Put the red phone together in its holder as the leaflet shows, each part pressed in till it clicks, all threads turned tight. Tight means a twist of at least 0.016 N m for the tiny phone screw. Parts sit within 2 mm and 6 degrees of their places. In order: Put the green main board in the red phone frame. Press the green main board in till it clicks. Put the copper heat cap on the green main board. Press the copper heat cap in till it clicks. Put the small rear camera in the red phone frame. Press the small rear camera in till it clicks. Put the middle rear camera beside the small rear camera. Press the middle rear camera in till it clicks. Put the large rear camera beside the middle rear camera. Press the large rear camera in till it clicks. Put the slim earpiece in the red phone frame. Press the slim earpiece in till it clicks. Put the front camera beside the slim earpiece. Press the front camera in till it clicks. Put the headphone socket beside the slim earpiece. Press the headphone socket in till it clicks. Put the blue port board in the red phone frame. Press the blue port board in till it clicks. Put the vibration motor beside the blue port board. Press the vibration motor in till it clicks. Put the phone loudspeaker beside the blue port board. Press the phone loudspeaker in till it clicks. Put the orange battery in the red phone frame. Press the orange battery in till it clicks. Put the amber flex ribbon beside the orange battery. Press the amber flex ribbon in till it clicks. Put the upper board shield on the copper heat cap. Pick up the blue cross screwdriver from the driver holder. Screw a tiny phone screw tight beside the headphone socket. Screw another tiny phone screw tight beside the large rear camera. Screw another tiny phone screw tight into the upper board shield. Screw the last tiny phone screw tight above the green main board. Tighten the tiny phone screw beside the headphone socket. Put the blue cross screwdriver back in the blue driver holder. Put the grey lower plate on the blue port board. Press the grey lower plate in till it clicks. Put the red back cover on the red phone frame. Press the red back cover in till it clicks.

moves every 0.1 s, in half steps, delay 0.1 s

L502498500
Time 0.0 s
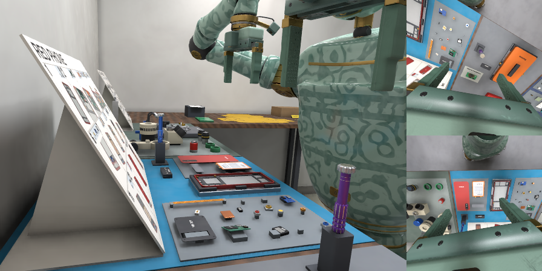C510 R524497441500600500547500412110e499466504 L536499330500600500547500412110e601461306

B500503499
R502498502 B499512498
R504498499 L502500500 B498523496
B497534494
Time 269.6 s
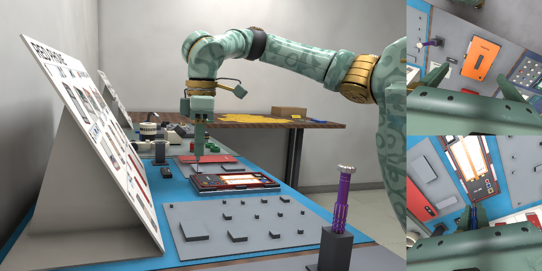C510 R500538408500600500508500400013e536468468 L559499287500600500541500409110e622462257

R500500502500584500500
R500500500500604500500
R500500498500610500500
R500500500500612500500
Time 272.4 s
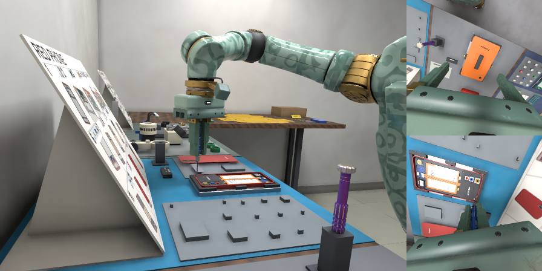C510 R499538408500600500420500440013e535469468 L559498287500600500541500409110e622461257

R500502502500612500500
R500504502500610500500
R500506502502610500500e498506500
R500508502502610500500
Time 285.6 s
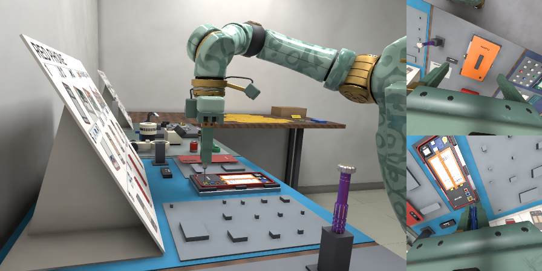C510 R503538393500600500510500400013e532466457 L558499287500600500541500409110e622462257

hold
R500498500
hold
R502500500
R504500499
R504498499
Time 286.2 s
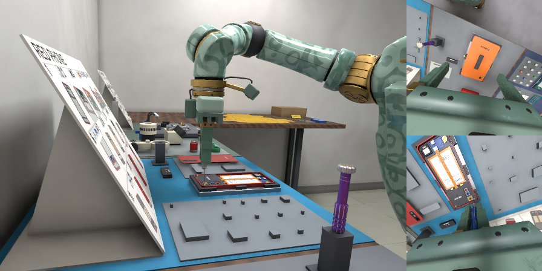C510 R503538393500600500509500400013e532467457 L558499287500600500541500409110e622461257

hold
R500500502
hold
R498498502
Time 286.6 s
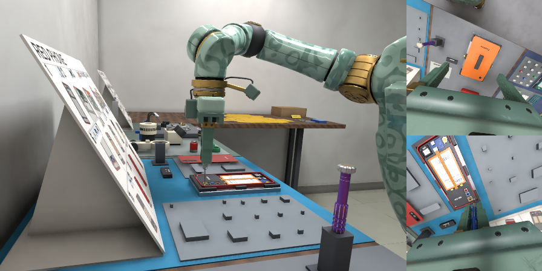C510 R503538393500600500510500400013e532467457 L559499287500600500541500409110e622462257

R498498500
hold
R502500500
R504498499
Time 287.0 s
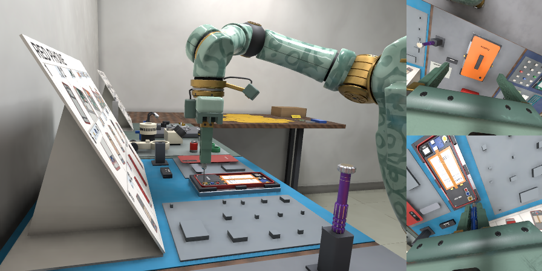C510 R503538393500600500509500400013e532467457 L558499287500600500541500409110e622462257

hold
R504500501
R502500502
R500498502
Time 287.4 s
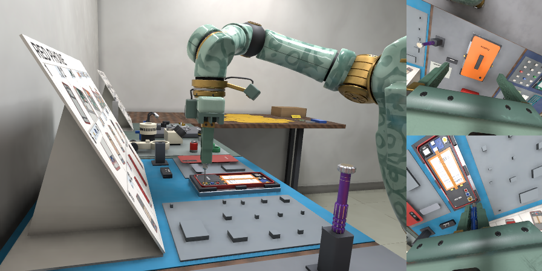C510 R503538393500600500510500400013e532467457 L558499287500600500541500409110e622462257

R498500500
hold
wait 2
R502500500
hold
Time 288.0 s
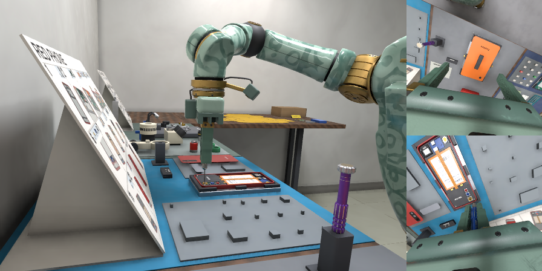C510 R503538393500600500509500400013e531467456 L559499287500600500541500409110e622462257

hold
R500502500
hold
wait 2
R500502502500548500500
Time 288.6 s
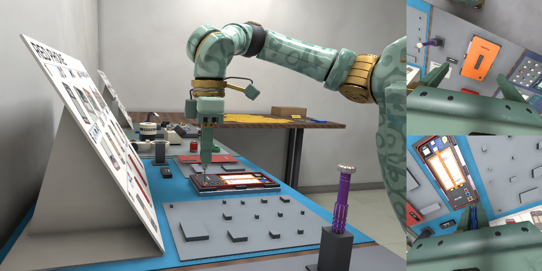C510 R503538393500600500509500400013e531467456 L559499287500600500541500409110e622462257

R500504502500596500500
R500504502500614500500
R500506502500616500500
R500506502500616500500e498506500
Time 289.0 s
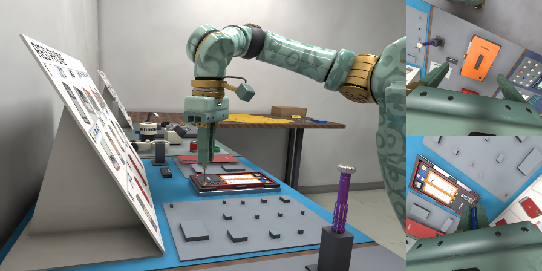C510 R503538393500600500446500416013e531468457 L559498287500600500541500409110e622462257

R500506502500616500500
R500506502502616500500
R500506502502618500500
R500506502500618500500
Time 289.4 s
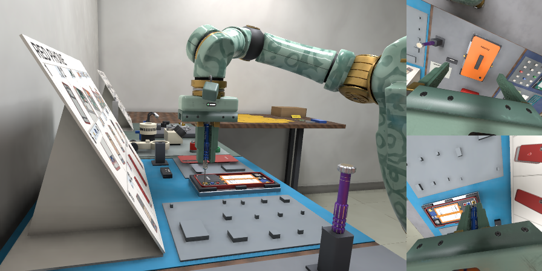C510 R503538393500600500401500486013e531469457 L559499287500600500541500409110e622462257

R501506504500616500500
R500506502502616500500
R500506502502618500500
R500506502502618500500e498508500
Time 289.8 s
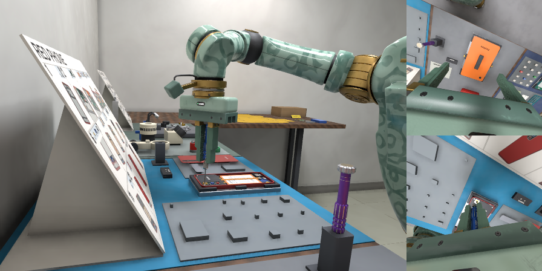C510 R503538393500600500425500566013e531472458 L559499287500600500541500409110e622462257

R500506502500616500500
R500506502502616500500
R500506502502616500500
R502506502502616500500
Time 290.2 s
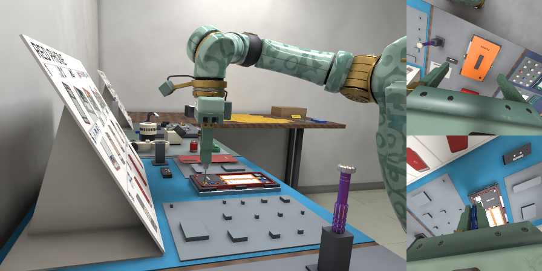C510 R503538393500600500501500600013e530473459 L559499287500600500541500409110e622461257

R502506502500618500500
R502506502500618500500e498510502
R500506502500616498500
R500506502502616498500
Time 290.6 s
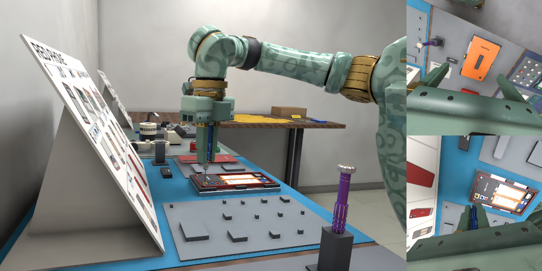C510 R503538393499600500577501564013e530476459 L559498287500600500541500409110e622462257

R500506502502618500500
R502506502500618500500
R500506502500608500500
R500506502500568498500
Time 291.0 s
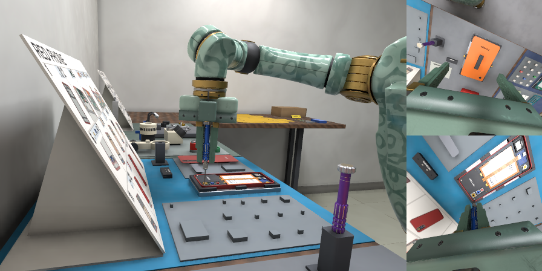C510 R503538393499600500599501484013e529478459 L559498287500600500541500409110e622462257

R500506502500526498500
R500506502500506500500
hold
hold
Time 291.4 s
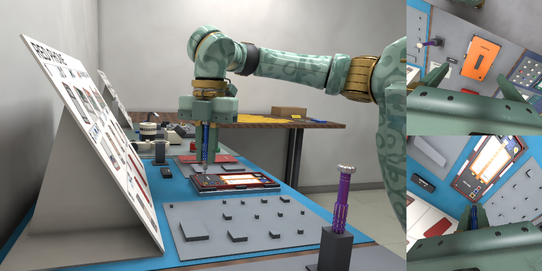C510 R503538393500600500593500464013e529480460 L559498287500600500541500409110e622462257

R500506502502500500510
R500506502500500500506
hold
hold
R502506502502492500500
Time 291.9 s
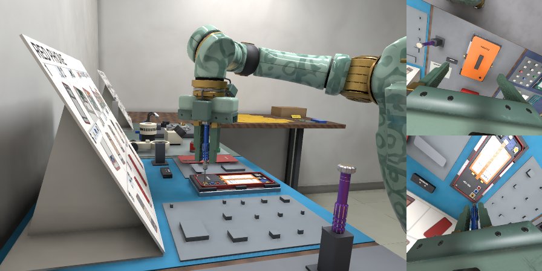C510 R503538393499600500593500464019e529480460 L559498287500600500541500409110e622462257

R502506502502452500500e502488498
R500506502500408498500
R500506502500386498500
R500506500500380500500
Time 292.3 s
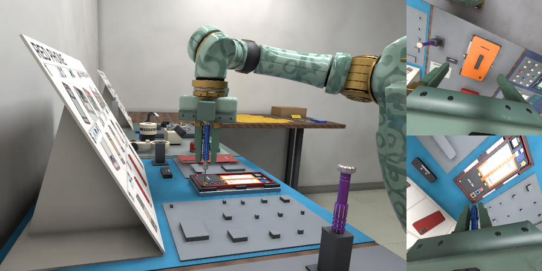C510 R503538393500600500600500498019e530478459 L559498287500600500541500409110e622461257

R502506500500380500500
R502506502500380500500
R500506502500380500500
R500506502500380500500
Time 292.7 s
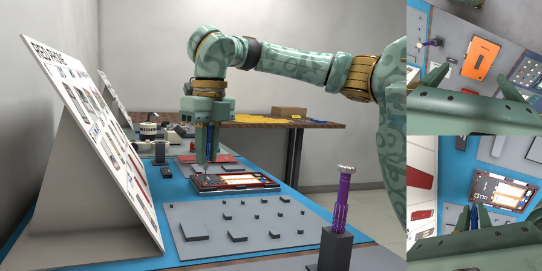C510 R503538393500600500565500576019e530476459 L559499287500600500541500409110e622461257

R500506502500380500500e502488498
R500506502500380500500
R502506502500380500500
R500506502500382500500
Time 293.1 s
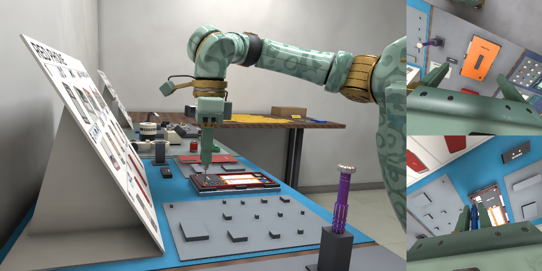C510 R503538393500600500482500598019e530473458 L559498287500600500541500409110e622462257

R500506502500382500500
R500506502500380500500
R500506502500380500500e501490496
R500506502500380500500
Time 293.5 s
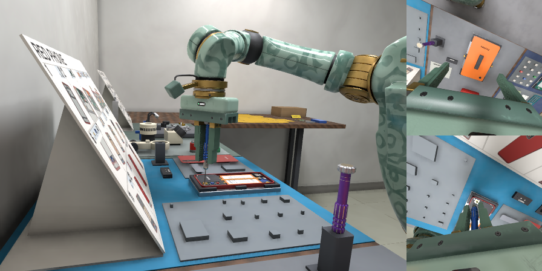C510 R503538393500600500413500549019e531471458 L559498287500600500541500409110e622461257

R500506500500380500500
R500506502502380500500
R500506502502382500500
R502506502500382498500
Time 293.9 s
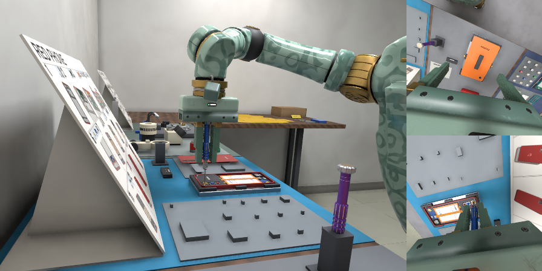C510 R503538393499600500407499463019e531469458 L559499287500600500541500409110e622461257

R502506502500380498500
R500506502500380500500e501490496
R500506500500380500500
R500506500500388500500
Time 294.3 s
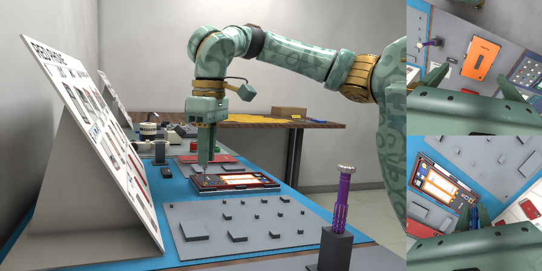C510 R503538393500600500469500405019e531467457 L559498287500600500541500409110e622462257

R500506502500430500500
R502506502502474498500
hold
R500506502500500500500
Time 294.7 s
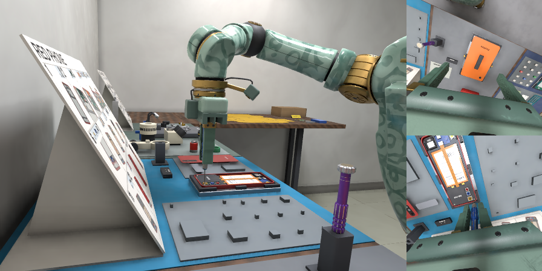C510 R503538393500600500522500402019e532466457 L559498287500600500541500409110e622462257

hold
hold
R502506502500500500481
hold
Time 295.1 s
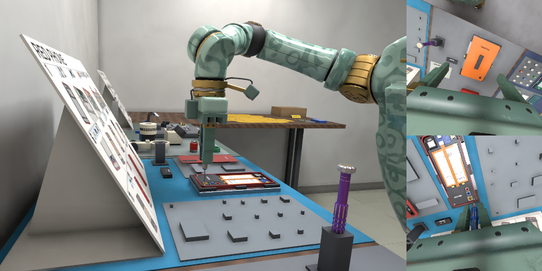C510 R503538393500600500522500402019e532467457 L559498287500600500541500409110e622462257

hold
hold
R500506502502508498500
R500506502502550498500
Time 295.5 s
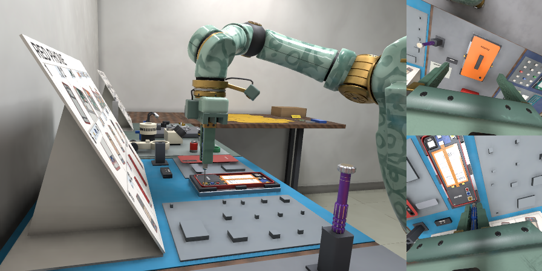C510 R503538393499600499522500402013e532467457 L559498287500600500541500409110e622462257

R500506502500594500500
R500506502500614500500
R500506502500618500500
R501506504502620500500e498506500
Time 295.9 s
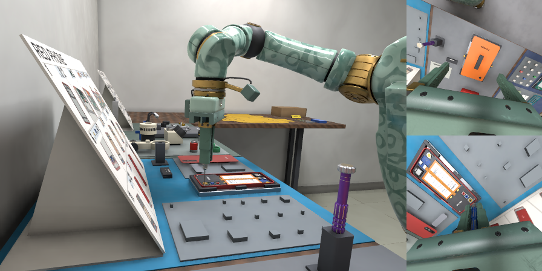C510 R503538393500600500466499406013e531468457 L559498287500600500541500409110e622462257

R501506504500620500500
R501506504500620500500
R501506504502620498500
R500506502502620498500
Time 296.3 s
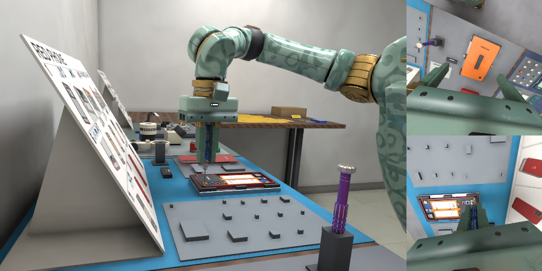C510 R503538393499600499406499467013e531469458 L559498287500600500541500409110e622461257

R501506504502620500500e498506498
R501506504502618500500
R501506504502618500500
R501506504502620500500
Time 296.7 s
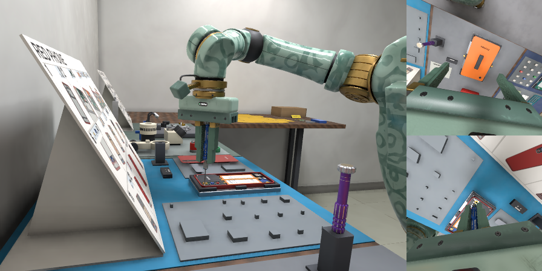C510 R503538393500600499414500551013e531471458 L559498287500600500541500409110e622461257

R501506504502620500500
R500506502502620500500
R502506502502620500500
R502506502502620500500e498508500
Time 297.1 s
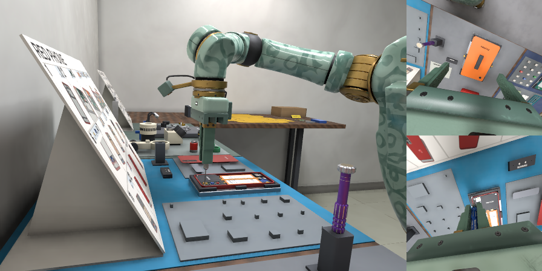C510 R503538393500600500485500599013e530473459 L559498287500600500541500409110e622461257

R501506504500620498500
R501506504500620498500
R502506502502620498500
R502506502502620500500
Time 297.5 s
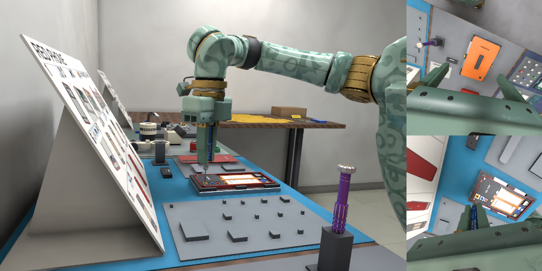C510 R503538393500600499567501574013e530476459 L559498287500600500541500409110e622462257

R502506502502620500500
R500506502500620498500e498512500
R500506502500612498500
R500506502500570498500
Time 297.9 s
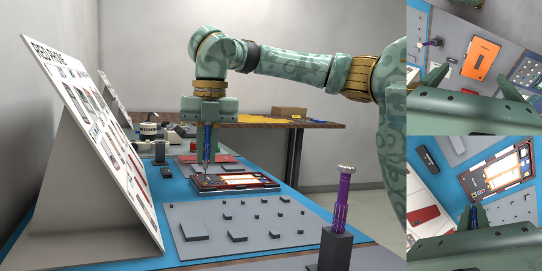C510 R503538393499600500600501495013e530478460 L559498287500600500541500409110e622461257

R500506502502526500500
R500506502502506500500
hold
R500506502500500500510
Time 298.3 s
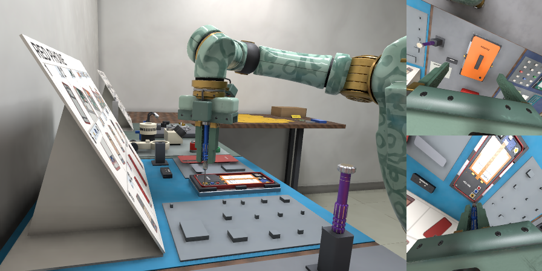C510 R503538393500600500593500464013e529479459 L559499287500600500541500409110e622461257

R500506502500500500506
hold
hold
R502506502500492500500
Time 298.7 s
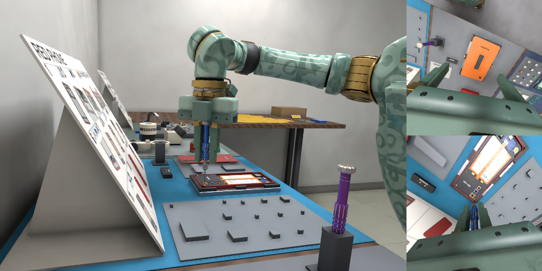C510 R503538393500600500593500464019e529479459 L559498287500600500541500409110e622461257

R502506502500452500500
R500506502500408498500
R500506502500386498500
R500506502500380500500
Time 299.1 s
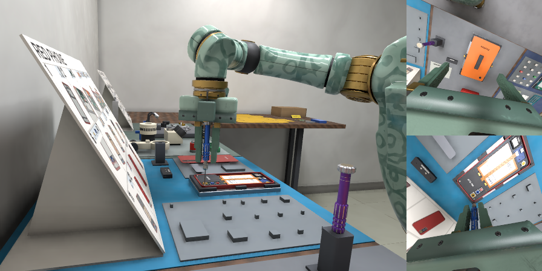C510 R503538393500600500600500498019e530478459 L559498287500600500541500409110e622461257

R502506502500380500500
R502506502500380500500e501486496
R500506502500380500500
R502506502500380500500
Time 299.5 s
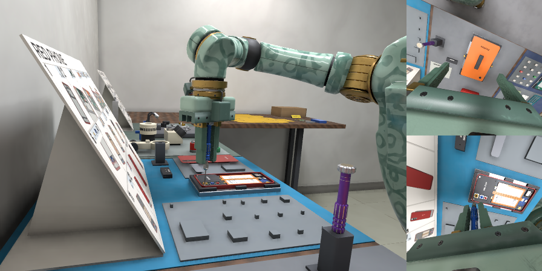C510 R503538393500600500565500576019e530475459 L559498287500600500541500409110e622461257

R500506502500380500500
R500506502500382500500
R500506502500382500500
R500506502500380500500e502490498
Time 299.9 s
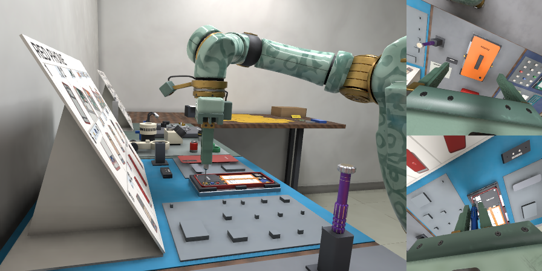C510 R503538393500600500483500598019e530473459 L559498287500600500541500409110e622461257

R500506502500380500500
R500506500500380500500
R500506500500380500500
R500506502500380500500
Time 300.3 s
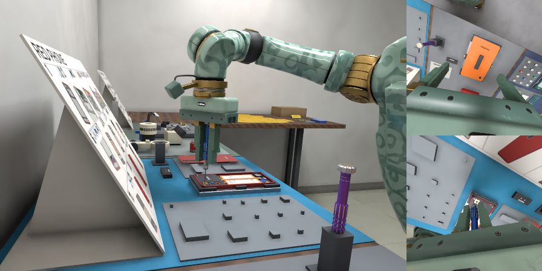C510 R503538393500600500413500549019e531471458 L559498287500600500541500409110e622462257

R500506502500380500500e501490496
R502506502500382500500
R502506502500382498500
R500506502500380500500
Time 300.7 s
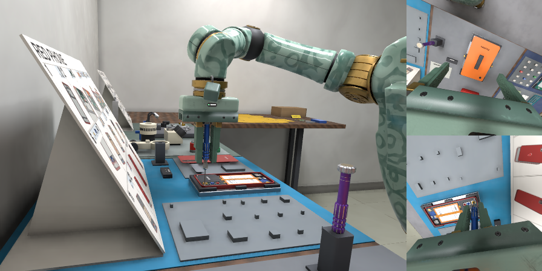C510 R503538393500600500407499464019e531469458 L559498287500600500541500409110e622462257

R500506502500380500500
R500506502502380500500
R500506502502380500500
R500506500500388500500
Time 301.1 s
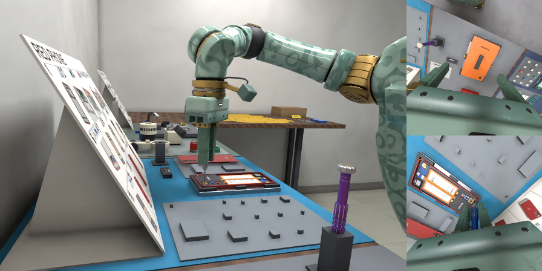C510 R503538393500600500469500405019e531468457 L559498287500600500541500409110e622462257

R500506500500430498500e502492498
R500506502
R502506502500496500500
hold
